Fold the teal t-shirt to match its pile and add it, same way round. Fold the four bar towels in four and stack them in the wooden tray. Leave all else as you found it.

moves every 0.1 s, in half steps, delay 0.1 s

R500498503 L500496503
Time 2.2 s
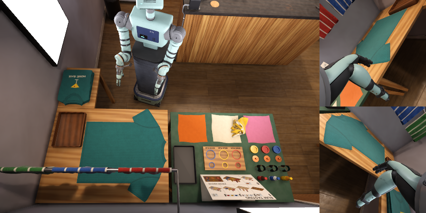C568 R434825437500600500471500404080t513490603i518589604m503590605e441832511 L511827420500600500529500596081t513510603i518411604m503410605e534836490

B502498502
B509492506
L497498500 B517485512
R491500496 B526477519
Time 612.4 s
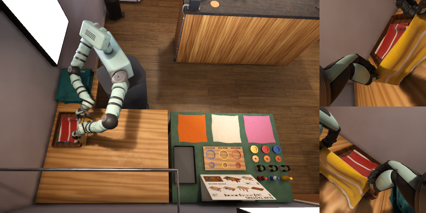C568 R360838358500597475400499500000t514537602i518548604m504549604e350789436 L360837318500597476600500501001t514465603i518452605m504451605e439746324

R468504507e479476502 L468504507
R467504508e481486506 L468502507
R467502508 L468502507
R467502508 L467502508
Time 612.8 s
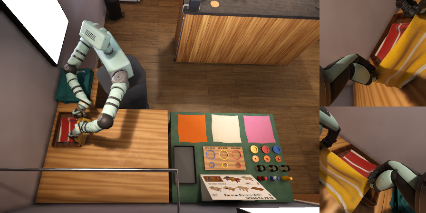C568 R353840359500597475400500500000t514537602i518548604m504549604e345785437 L353840318500597476600500501001t514465603i518452605m504451605e432749325

R467504508 L467504508
R467504508 L467502508
R468502507 L468502507
R467502508 L468502507
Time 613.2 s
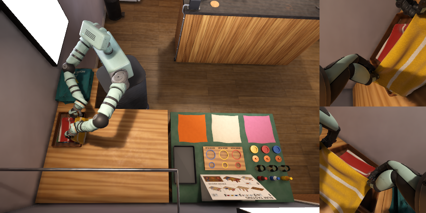C568 R345841360500597476400500500000t514537602i518548604m504549604e342785439 L345841320500597476600500501001t514465603i518452605m504451605e424750327

R467502508 L467502508
R467502508 L467502508
R467504508 L468502507
R470504508 L468502507
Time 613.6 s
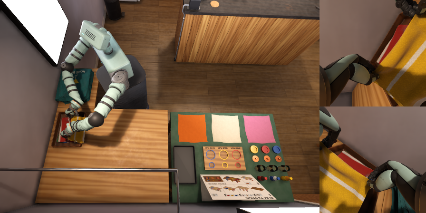C568 R337842361500597476400500500000t514537602i518548604m504549604e339785442 L338842321500597476600500501001t514465603i518452605m504451605e417752329

R468504507 L468504507
R469506505 L469506505
R469508505 L469506505498500499500
R469508505500500497500 L470508504
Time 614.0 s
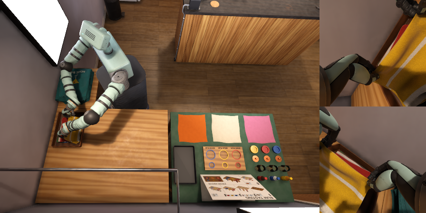C568 R330844362500597476400500500000t514537602i518548604m504549604e337786444 L330844321500597476600500501001t514465603i518452605m504451605e410753333

R469510505 L472512505500500497500e463516525
R471514506 L472514505e467524523
R472514505 L472514505e473534518
R472516505500500497500 L472514505498500499500e481542513
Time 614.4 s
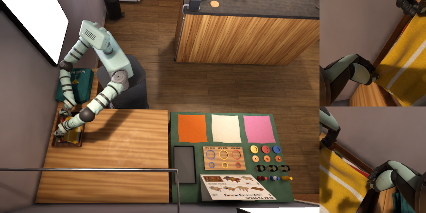C568 R323847362501597476400501500000t514537602i518548604m504549604e336787445 L323848322502597476600498501001t514465603i518452605m504451605e402756338

R473516503 L475516504e485548511
R473516503 L475518504500500497500
R473516503500500497500 L473516503
R473518503 L473516503
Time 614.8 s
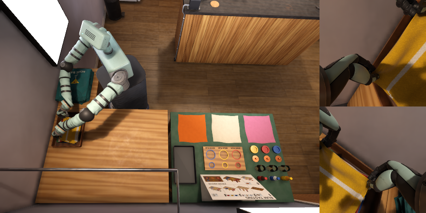C568 R316853362503597476400503500000t514537602i518548604m504549604e337788445 L316853322504597476600496501001t514465603i518452605m504451605e397768342

R476518503 L478518504498500499500
R482514504498500499500 L483514503
R487508505 L488510504
R494502505500500500500 L497504505500500500500
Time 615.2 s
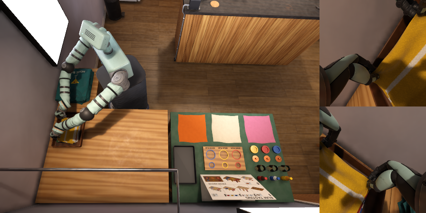C568 R311857362505597475400505500000t514537602i518548604m504549604e338790445 L311857322505597476600495501001t514465603i518452605m504451605e394776346

L502498504
L502494504
hold
R500496503
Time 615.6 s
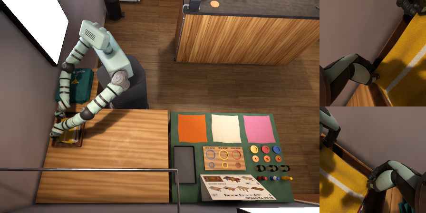C568 R311857362505597476400505500000t514537602i518548604m504549604e338790445 L311857322505597476600495501001t514465603i518452605m504451605e394777347

hold
L504494505
hold
L504494505
hold
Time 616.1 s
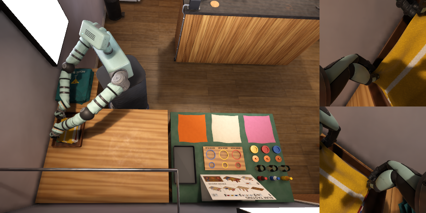C568 R311857362505597476400505500000t514537602i518548604m504549604e339790445 L311857322505597476600495501001t514465603i518452605m504451605e394777346

hold
L504498505
R502498504 L504502505
R502500504 L504504505
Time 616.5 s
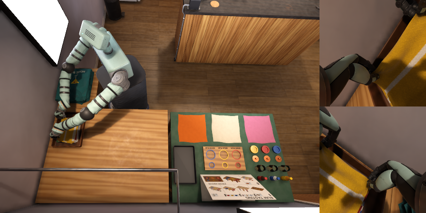C568 R311857362505597476400505500000t514537602i518548604m504549604e339790445 L311858322505597476600495501001t514465603i518452605m504451605e394777346

R502500504 L504506505
R504500505 L504506505
L504502505
L504498505
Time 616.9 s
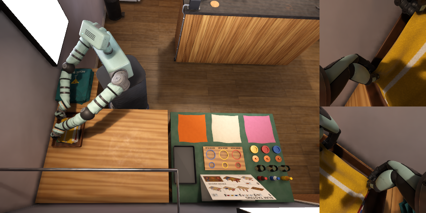C568 R311858362505597476400505500000t514537602i518548604m504549604e339790445 L311860322505597476600495501001t514465603i518452605m504451605e394779347

hold
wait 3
R501496506
hold
hold
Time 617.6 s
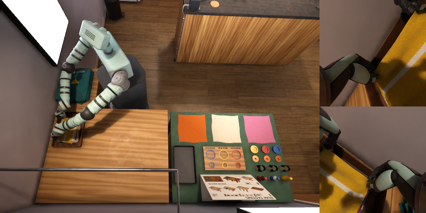C568 R311858363505597476400505500000t514537602i518548604m504549604e339790445 L311860322505597476600495501001t514465603i518452605m504451605e394779347

R501496506
hold
hold
R499496504 L502496504
R498496503t501510495i499490496m500496498 L499496504i500509497
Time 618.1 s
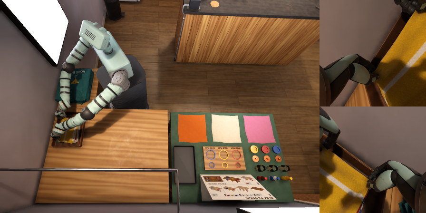C568 R311858363505597476400505500000t514537602i518548604m504549604e338791445 L311860322505597476600495501001t514465603i518452605m504451605e394779347

R498496503t500506498i499493498m500497499 L499494504t499493498i500507498m500503499
R498496503t500497501i500499500m500501500 L499494504t499502500i500501499m500499499
R498496503t499490503i501503501m499503501 Lt498508501i500497500m500497500
R498496503t499489503i501505501m499505501 L499496504
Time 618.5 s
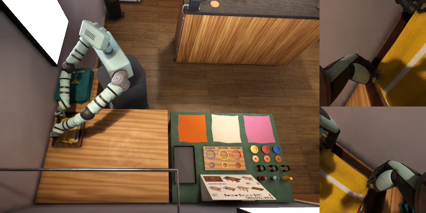C568 R310858363505597476400505500000t513536602i517548605m504548604e338790445 L310860322505597476600495501002t514465603i518452605m504451605e393780348

R498496503t499490502i500506501m500505501 Lt499509501i500494500m500495500
Rt500496500i500503500m500502500 L499494504t499505500i500497500m500497500
R499496504t500495500i500504500m500504500 Lt500505500i500495500m500495500
R498496503t500499500i500501500m500501500 L500496503
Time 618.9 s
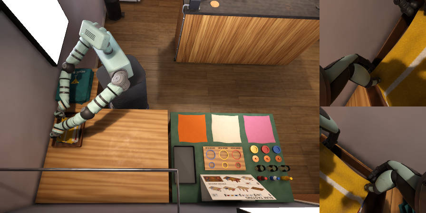C568 R309858363505597476400505500015t512525605i518553605m503553605e338790445 L309860322505597476600495501016t513475604i518447605m504447605e393781349

R498496503t500495500i500504500m500505500 L500496503t500504500i500496500m500496500
R498494503 L501496506
Ri500503500m500503500 L501494506
hold
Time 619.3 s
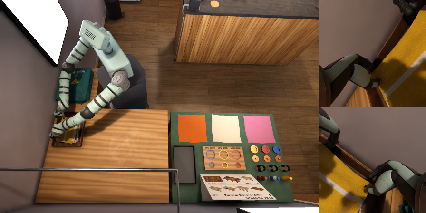C568 R309858363505597476400505500024t512521605i518557605m503558605e339790445 L309860322505597476600495501024t512479604i518442605m504442605e392782350

hold
hold
R495492504 L498490503499500502500
R489486505500500503500 L492484504499500504500i500499500
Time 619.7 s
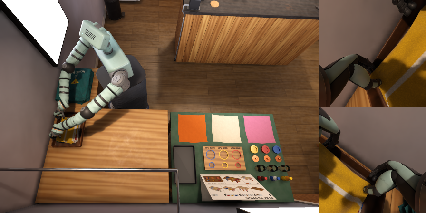C568 R308858363505597476400505500026t512520605i518558605m503559605e338790445 L309860322505597476600495501025t512479604i518442605m504442605e392782350

R489480505500500507500 L492476504500500507500
R495474504499500509500i500501500 L495468504500500507500t500501500m500499500
R498468503500500510500 L499464504499500509500
R502466504500500510500t501498500i500502500m500502500e491482499 L504460505500500510500t500503500i500498500m500497500
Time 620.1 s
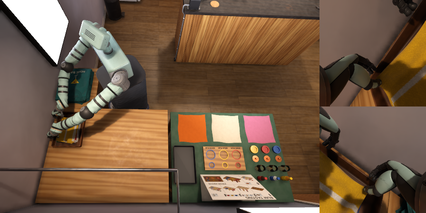C568 R306854363500597475400500500026t512520604i518559605m503559605e337789445 L306855322500597476600500501026t512480604i518441605m504441605e392779349

R505466503500500507500i500502500e490480497 L508460506503500507500
R508466503502500504500t500498500i500502500m500502500 L511462505502500504500t500503500i500497500m500497500
R512466504503500502500t500497500i500503500m500503500 L514464505502500504500t500503500e509462484
R515464503502500504500i500502500 L517462504504500505500t500503500i500497500m500497500e512458484
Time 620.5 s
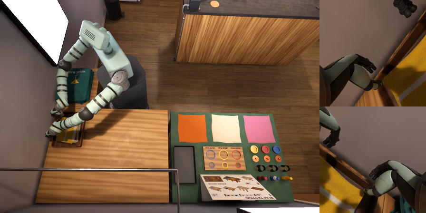C568 R307847363495597477400495499030t513518604i518561605m503561605e334785446 L307847322495597477600505501032t512483604i518438605m504438605e395770344

R518468503504500505500t500496500i500503500m500504500 L519464504504500505500t501503500i499497500
R520468502t500498500m500502500 L521464505t501503500i499497500m500497500
R520468502502500504500t500496500i500504500m500504500 L524466505502502504500t500504500i500497500m500497500
R519470504502500504500t500498500i500502500m500502500 L524470505
